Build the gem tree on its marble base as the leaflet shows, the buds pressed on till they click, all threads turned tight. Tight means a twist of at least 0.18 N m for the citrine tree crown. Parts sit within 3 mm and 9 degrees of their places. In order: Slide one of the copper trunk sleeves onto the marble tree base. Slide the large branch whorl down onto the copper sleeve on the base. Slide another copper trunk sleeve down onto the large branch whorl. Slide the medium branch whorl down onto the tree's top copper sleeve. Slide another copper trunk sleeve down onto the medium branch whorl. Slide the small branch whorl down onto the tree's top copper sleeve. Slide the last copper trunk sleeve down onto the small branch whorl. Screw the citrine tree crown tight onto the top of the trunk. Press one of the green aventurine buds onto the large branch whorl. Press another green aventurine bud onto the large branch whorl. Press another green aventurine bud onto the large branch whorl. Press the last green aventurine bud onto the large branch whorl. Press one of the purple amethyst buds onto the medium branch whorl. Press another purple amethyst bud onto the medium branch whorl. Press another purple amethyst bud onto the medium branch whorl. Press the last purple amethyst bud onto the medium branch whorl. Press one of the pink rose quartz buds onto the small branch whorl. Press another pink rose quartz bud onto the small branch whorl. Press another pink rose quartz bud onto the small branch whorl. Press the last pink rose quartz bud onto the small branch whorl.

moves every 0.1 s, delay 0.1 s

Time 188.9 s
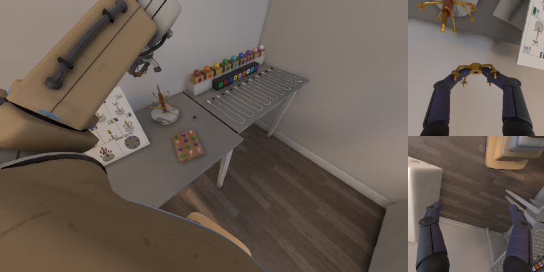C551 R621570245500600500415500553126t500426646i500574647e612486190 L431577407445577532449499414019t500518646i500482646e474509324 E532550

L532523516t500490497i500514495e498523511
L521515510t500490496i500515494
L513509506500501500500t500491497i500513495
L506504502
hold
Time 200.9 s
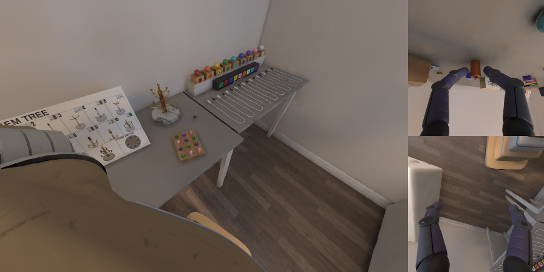C551 R621569245500600500415500553126t500426646i500574647e613486192 L291639254436577501498500400024t500521646i500480647e372554284 E532550

Lt500495500i500505500
Lt500495500i500505500
Lt500495500i500506500
Lt500498499i500504498
Lt500495497i500509496
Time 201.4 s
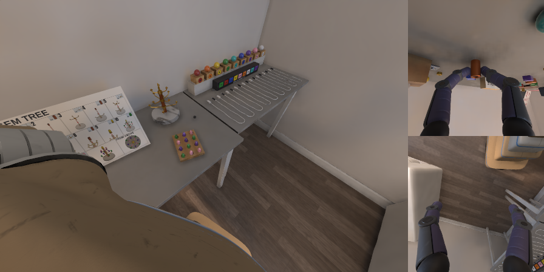C551 R621569245500600500415500553126t500426646i500574647e613486192 L291638254436577501498500400015t500516647i500484648e372554284 E532550

Lt500492496i500512494
Li500511496
hold
hold
L501494500
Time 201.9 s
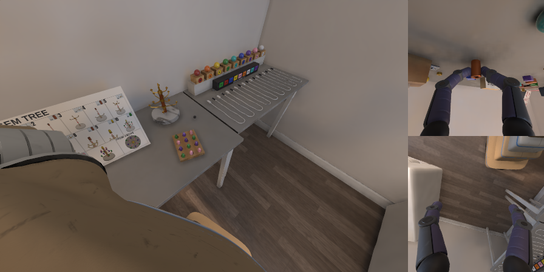C551 R621569245500600500415500553126t500426646i500574647e613486192 L291639254436577501498500400014t500515646i500485646e372554284 E532550

L502489501
L506483505500500499500
L512478510500499497500
L521473518500497494500
L528471525500496492500
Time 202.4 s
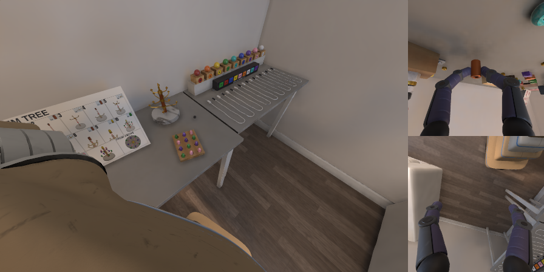C551 R621569245500600500415500553126t500426646i500574647e613486192 L296631258438579501499500400014t500515646i500485646e374546293 E532550

L533472530500495490500
L537472533500495489500
L538473534501495489500
L538473534501496489500
L538475533501499490500
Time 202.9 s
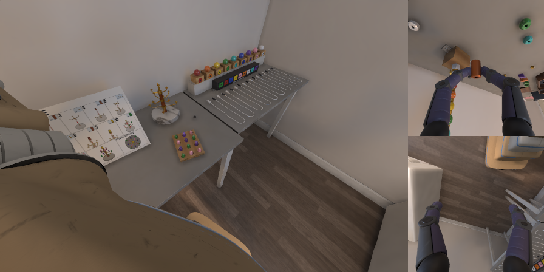C551 R621569245500600500415500553126t500426646i500574647e613486192 L314617275453588496508500400014t500515646i500485646e384527311 E532550

L539477535500504492500
L539481535500511494500
L540484536500516496500
L541487536500520497500
L542487537500523498500
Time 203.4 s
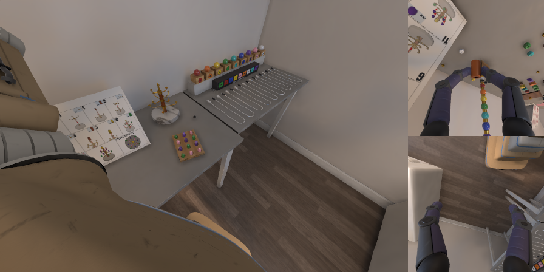C551 R621569245500600500415500553126t500426646i500574647e613486191 L338606297463593505486500401014t500515646i500485646e401514323 E532550

L540488537500524498500
L540488537500524498500
L540487536500524499500
L540487536500524499500
L541487537499524499500
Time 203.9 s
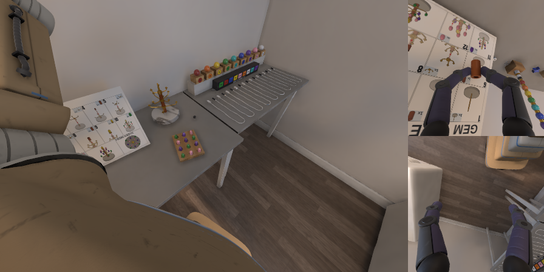C551 R621569245500600500415500553126t500426646i500574647e612486191 L358600315469593518449499414014t500515646i500485646e419506328 E532550

L541488538499524498500
L539488537500523498500e535487501
L540487537500523499500e536487498
L540487536499522499500
L540487536499522499500
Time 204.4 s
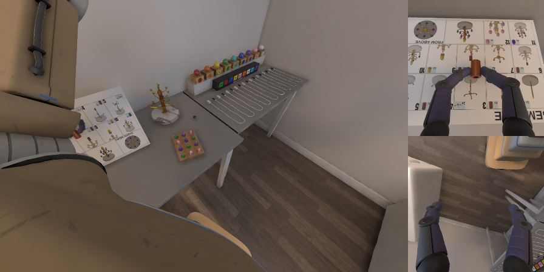C551 R621569245500600500415500553126t500426646i500574647e612486191 L382594339482594528415499448014t500515646i500485646e439500329 E532550

L541487536499521499500
L541486536499521499500
L541486537499521498500
L540487536499521499500
L541487537499521499500
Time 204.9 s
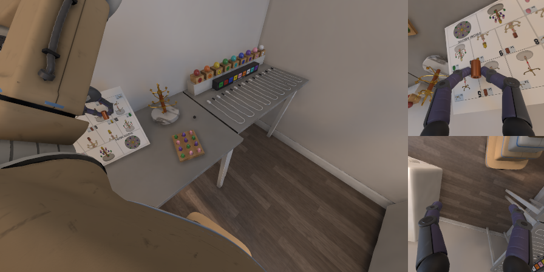C551 R621569245500600500415500553126t500426646i500574647e612486191 L405587359495595530401499485014t500515646i500485646e456498326 E532550

L540487536499520499500
L539487538500520499500
L536488540503520500500
L530492542508518498500
L526494545512517497500
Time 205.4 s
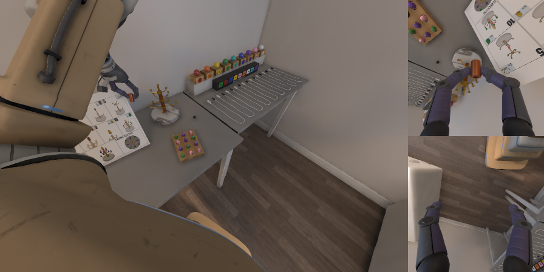C551 R621569245500600500415500553126t500426646i500574647e612486191 L426582381507594533402500522014t500515646i500485646e459499325 E532550

L521496547515516495500
L519497549517516493500
L515497545517514493500
L511498539515511493500
L507498528511508494500
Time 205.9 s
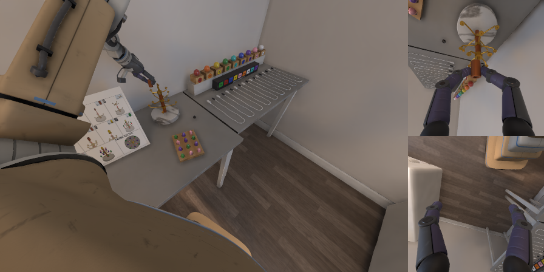C551 R621569245500600500415500553126t500426646i500574647e612486190 L437581404526583550412500547014t500515646i500485646e448505331 E532550

L504498516507505496500
L501498507
hold
hold
L499498498501500500500
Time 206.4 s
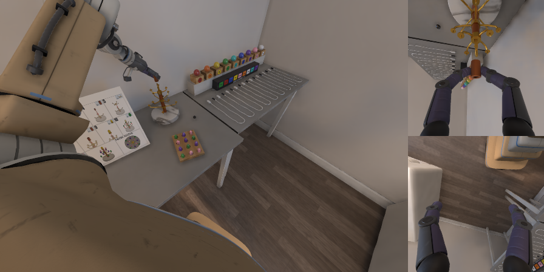C551 R621569245500600500415500553126t500426646i500574647e612486190 L439581411534577554415500552014t500515646i500485646e444508333 E532550

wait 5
L500498498
hold
L500498498
hold
hold
L499500499
L499502499
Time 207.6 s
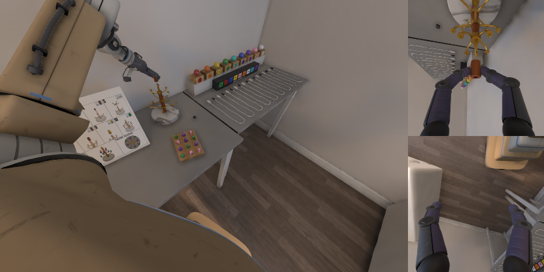C551 R621569245500600500415500553126t500426646i500574647e612486190 L439581411534577555415500552014t500515646i500485646e444508333 E532550

L500504498
L500504498
L500506499
L500508499
L500512498
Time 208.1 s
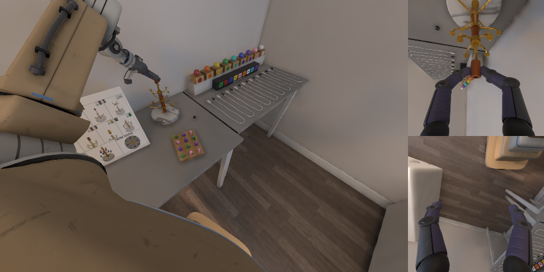C551 R621569245500600500415500553126t500426646i500574647e612486190 L438585411534577555415500552014t500515646i500485646e444510334 E532550

L500515498
L500518498
L499518499
L500514498
L500508498
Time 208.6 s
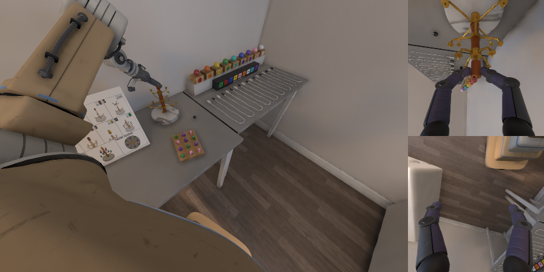C551 R621569245500600500415500553126t500426646i500574647e612486190 L438594411534577555415500552014t500515646i500485646e444516335 E532550

hold
L500499498
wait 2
Lt500494498i500508497
Lt500498499i500503499
Lt500501500i500499500
L500499498t500503500i500497500
Lt500505500i500495500
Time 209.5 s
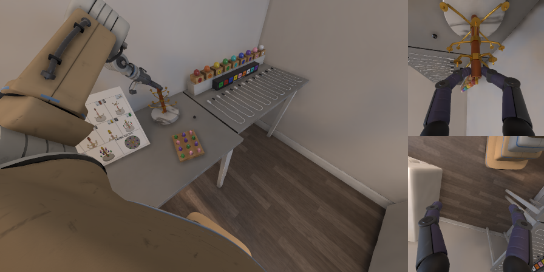C551 R621569245500600500415500553126t500426646i500574647e612486191 L438595411534577555415500552016t500517646i500484647e444516336 E532550

Lt500509500i500491500
Lt500506500i500493500
hold
hold
hold
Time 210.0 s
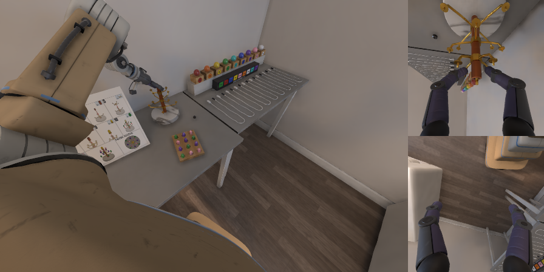C551 R621569245500600500415500553126t500426646i500574647e612486190 L438596411534577555415500552033t500525646i500476646e444516336 E532550

L500495499t500503500i500497500
L500490498
L498484495
L496480492
L494478485499501500500i500499500
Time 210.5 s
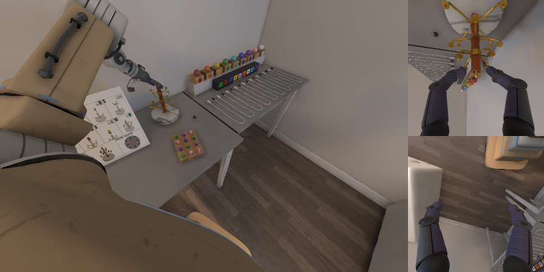C551 R621569245500600500415500553126t500426646i500574647e612486190 L437589409533577555415500552038t500528646i500473647e445512334 E532550

L493478478499502501500
L493482469498505501500e501480491
L493487462496508502500e493476489
L493491457495514504500e485474487
L493494455494520505500e478476486
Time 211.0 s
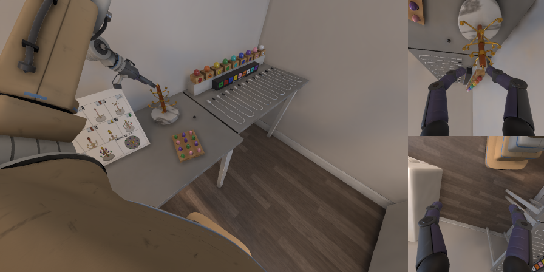C551 R621569245500600500415500553126t500426646i500574647e612486191 L433582390538581545425499566039t500528646i500473647e442500329 E532550

L490495458493528506500e467481487
L487495464494535507500e460489489
L483495470495540506500e456500492
L480495474497542505500e454508494
L481496480499540503500e458514496
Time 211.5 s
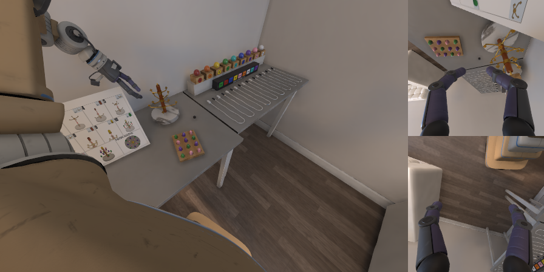C551 R621569245500600500415500553126t500426646i500574647e612486191 L425580373547588508483500599039t500528646i500472647e422495323 E532550

L485497486499534501500e465518497
L490498491499523501500e476516500
L494498495500514501500
L498498497500507500500
L500498498500502500500
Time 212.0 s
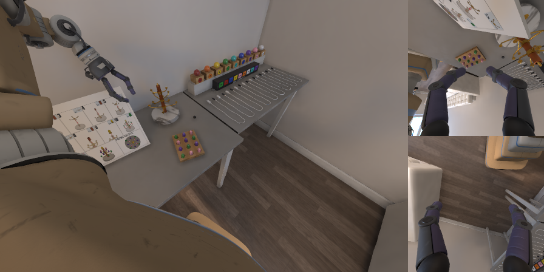C551 R621569245500600500415500553126t500426646i500574647e612486191 L421580369546588493515500599039t500528646i500472647e410502323 E532550

hold
hold
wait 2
L501499498
hold
L501498498
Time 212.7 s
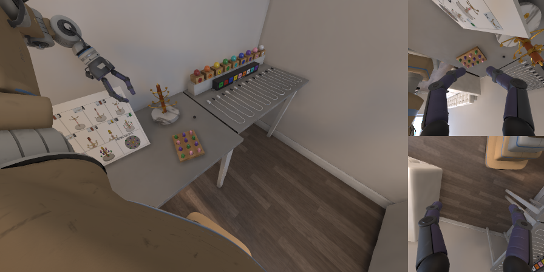C551 R621569245500600500415500553126t500426646i500574647e612486191 L422580369546588493515500599039t500528646i500472647e411502323 E532550

L501498498
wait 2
B499497505
B495488519
B491476536
B489467550
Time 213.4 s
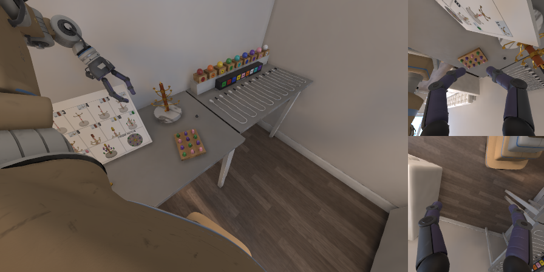C551 R621569244500600500415500553126t500426646i500574647e613486189 L422580369546588492515501599039t500528646i500472647e412501321 E532550

B488463555
B488466551
B491474539
B495487521
hold
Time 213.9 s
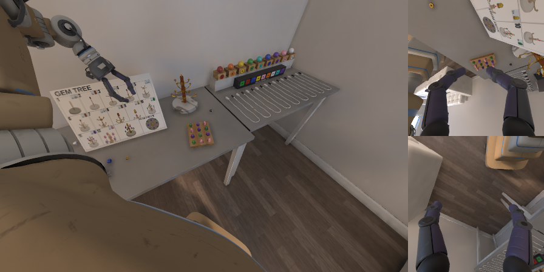C551 R621570245500600500415500553126t500426646i500574647e612486192 L422579370546589493515500599039t500528646i500472647e410502324 E532550

hold
hold
hold
hold
hold
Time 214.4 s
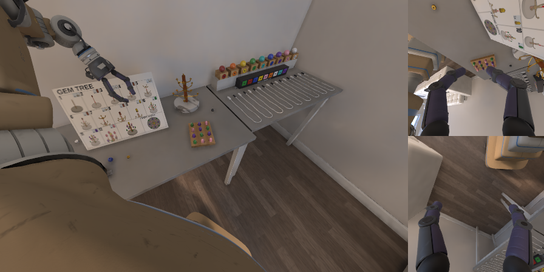C551 R621569245500600500415500553126t500426646i500574647e612486191 L422580369546588493515500599039t500528646i500472647e411502323 E532550

hold
hold
L496499496500495500500
L490500492500488501500
L481501488500479502500
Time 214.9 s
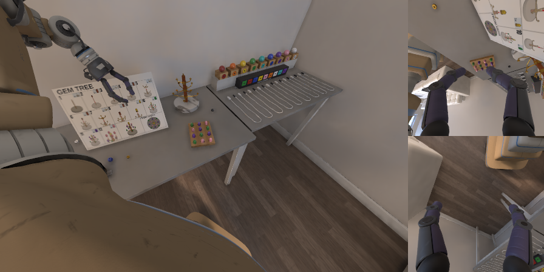C551 R621569245500600500415500553126t500426646i500574647e612486191 L420580368546589497507500600039t500528646i500472647e412499322 E532550

L472503484500469502500
L465504480500462503500
L460505477499458503500
L458505474498458504500
L456505472497461504500
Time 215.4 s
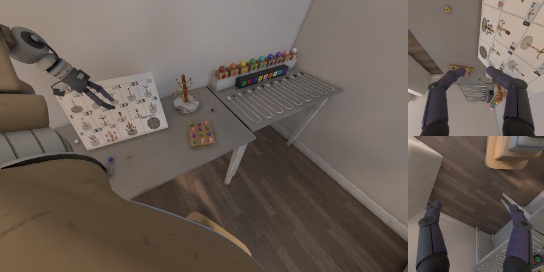C551 R621569245500600500415500553126t500426646i500574647e612486191 L397584357531591527435500576039t500528646i500472647e415489316 E532550

L456503470497466504500
L456503468496469504500
L456503468495471503500e495502499
L455504467494471502500e492506501
L458505467494470502500
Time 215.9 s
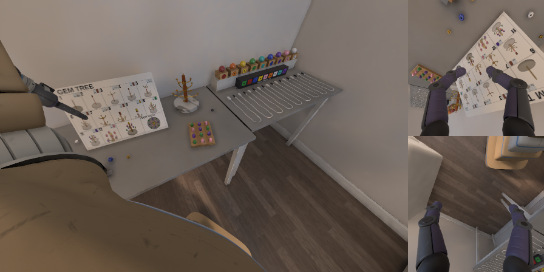C551 R621569245500600500415500553126t500426646i500574647e612486191 L375586342511594531405501532039t500528646i500472647e412489313 E532550

L463508466494468502500
L472512462494464501500
L481517460494460500500
L489521458494457499500
L493524455494455498500
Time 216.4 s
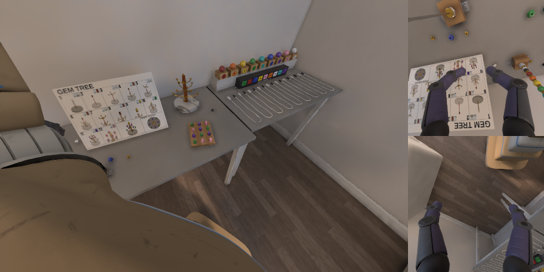C551 R621569245500600500415500553126t500426646i500574647e612486191 L360596320491598519411500455039t500528646i500472647e408491313 E532550

L496525456494455496500
L498526456495454495500
L504528459496455495500e486519506
L511528462497457495500e486520506
L521529467497460495500
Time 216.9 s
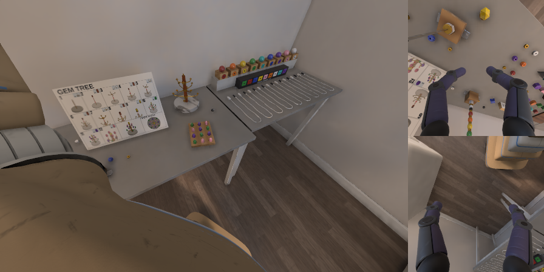C551 R621570245500600500415500553126t500426646i500574647e613487191 L363612297491600503474500404039t500528646i500472647e400500315 E532550

L529530472499463494500
L531528476500466494500
L528524481500472495500
L521517485500480497500e492518503
L513510490500487498500e496515504
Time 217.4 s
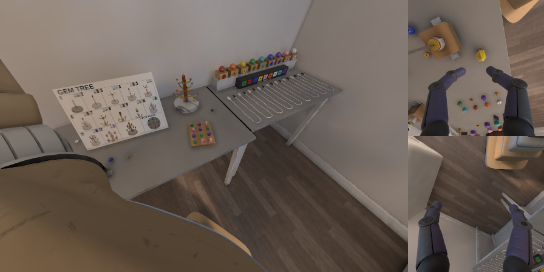C551 R621570245500600500415500553126t500426646i500574647e613486192 L377625287499600500525500403039t500528646i500472647e393510314 E532550

L506504495500494499500
hold
hold
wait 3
L499499499
hold
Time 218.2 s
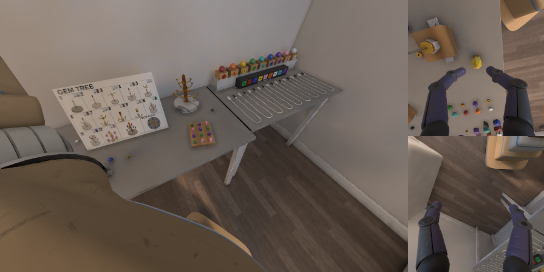C551 R621570245500600500415500553126t500426646i500574647e613486191 L377626286500600500528500404039t500528646i500472647e392511315 E532550

hold
L500498499
hold
L500499499
L500503499500498500500
L500507498500495500500
L501512498500492500500
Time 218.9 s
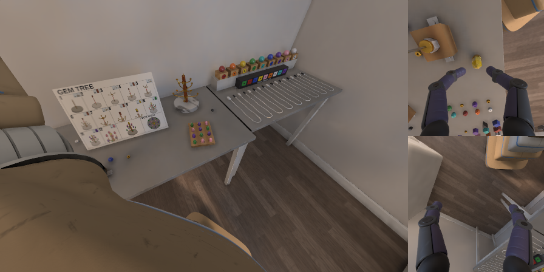C551 R621570245500600500415500553126t500426646i500574647e613486191 L377629286500600500533500406039t500528646i500472647e391513314 E532550

L501517498501489500500
L500518499501489500500
L500516499500490500500
L500511499500493500500
L501506499500495500500
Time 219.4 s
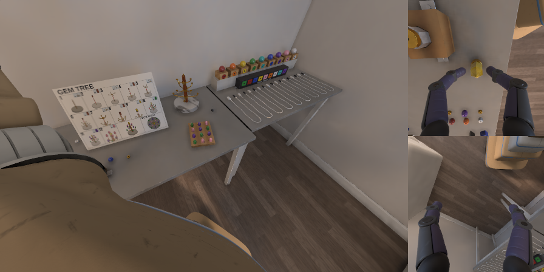C551 R621570245500600500415500553126t500426646i500574647e613486191 L377637286500600500548500412039t500528646i500472647e387519312 E532550

hold
hold
hold
L501499498t500495500i500505500
hold
Lt500495500i500505500
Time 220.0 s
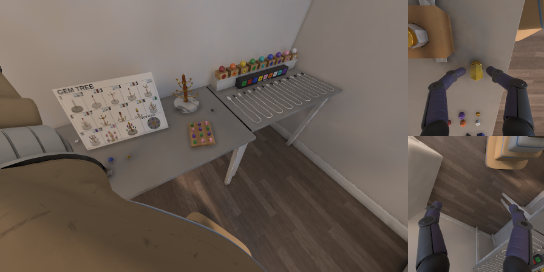C551 R621570245500600500415500553126t500426646i500574647e613486192 L378638286500600500550500413034t500526646i500474647e387520312 E532550

Lt500495500i500505500
Lt500495500i500505500
Lt500495500i500505500
Lt500495500i500505500
Lt500495500i500505500
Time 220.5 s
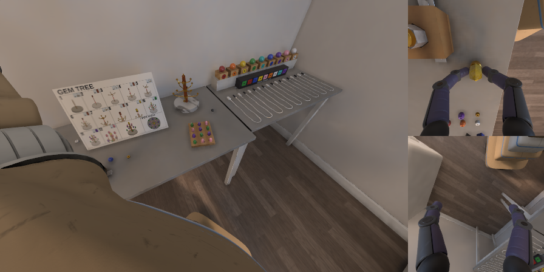C551 R621570245500600500415500553126t500426646i500574647e613486192 L378638286500600500550500413020t500518646i500481647e387520312 E532550

Lt500496499i500506498
Lt500489495i500517493
Lt500483492i500527487
Lt500482491i500528486
L500498499t500481491i500529486
L500495499
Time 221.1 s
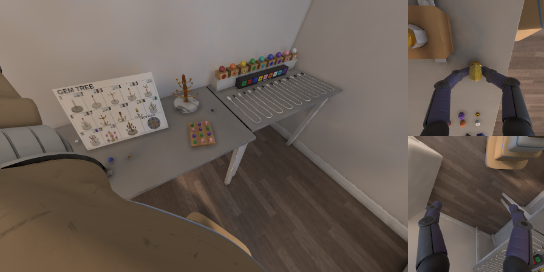C551 R621570245500600500415500553126t500426646i500574647e613486191 L378638286500600500550500413016t500516645i500483646e387520312 E532550

L500490498
L497481498500501500500
L492472498500502500500
L486463497500503500500
L481458497500504500500
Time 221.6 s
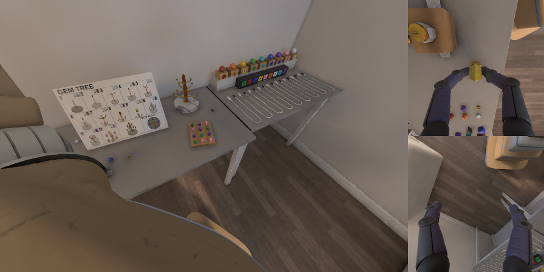C551 R621570245500600500415500553126t500426646i500574647e613486191 L374626285500600500548500412016t500515645i500483646e391513314 E532550

L477454497501505500500
L474452497501506500500
L475454500500508499500
L477456505500511499500
L479457514500516500500
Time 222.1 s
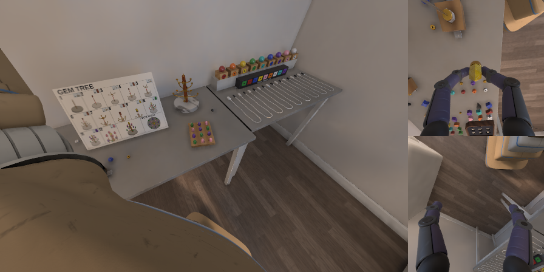C551 R621570245500600500415500553126t500426646i500574647e613486192 L363604286500600500537500407016t500515645i500483646e397502314 E532550

L483460523500519500500
L491465532500519500500
L499470537500517500500
L507476541501513500500
L513479545501510500500
